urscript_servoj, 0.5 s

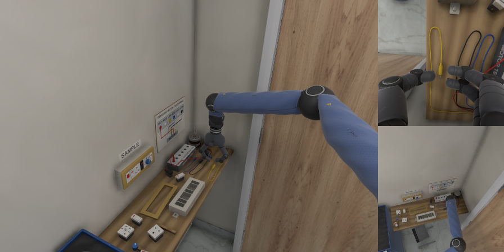R joints 102 24 -120 63 -73 21 89, 981 -261 907, 0 0 -100, 76 65 0, 23, tips 0 -23 158, 15 22 160, -15 21 160. Torso joints 670. Base. Camera 83 264 1663, 82 -34 -47, -39 -92 1
servoj([1.7859, 0.4126, -2.0900, 1.0994, -1.2672, 0.3674, 1.5500])
rq_move(217)
set_thumb([0.000, -0.023, 0.158])
set_index([0.015, 0.022, 0.160])
set_middle([-0.015, 0.021, 0.160])
set_torso([0.670])
set_base([0.000, 0.000, 0.0000])

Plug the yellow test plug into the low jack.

servoj([1.7591, 0.4124, -2.0862, 1.0948, -1.2499, 0.3502, 1.5529])
rq_move(235)
set_thumb([0.000, -0.019, 0.157])
set_index([0.015, 0.018, 0.159])
set_middle([-0.015, 0.017, 0.159])
set_base([0.000, 0.000, -0.0003])
